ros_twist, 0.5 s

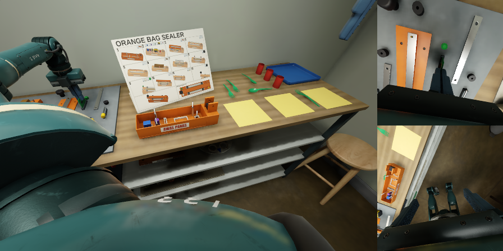R 412 -65 384, 0 0 -100, 0 -100 0, 110. L 265 757 57, -1 1 -100, 76 -65 -1, 2. Base. Head 34 46. Camera 96 46 432, 57 39 -72, 57 -82 0

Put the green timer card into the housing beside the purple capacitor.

right_twist: {linear: {x: 0.000, y: 0.000, z: 0.000}, angular: {x: 0.00, y: 0.00, z: 0.00}}
right_gripper: {position: 0.110}
left_twist: {linear: {x: 0.022, y: -0.068, z: 0.166}, angular: {x: 0.00, y: 0.00, z: 0.00}}
left_gripper: {position: 0.000}
cmd_vel: {linear: {x: 0.000, y: 0.000}, angular: {z: 0.000}}
head: {pan: 0.00, tilt: 0.00}
